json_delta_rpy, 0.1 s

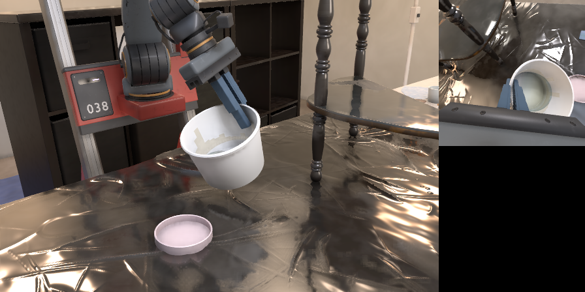R 579 -19 155, 36 35 -86, 24 -93 -28, 7. Camera 1188 -525 412, -76 54 -37, 59 80 -4

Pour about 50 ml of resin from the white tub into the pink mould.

{"arm": {"position": {"x": 8.7, "y": -9.8, "z": 5.4}, "rotation": {"roll": 3.7, "pitch": 0.8, "yaw": -0.7}, "grip": 0.03}}
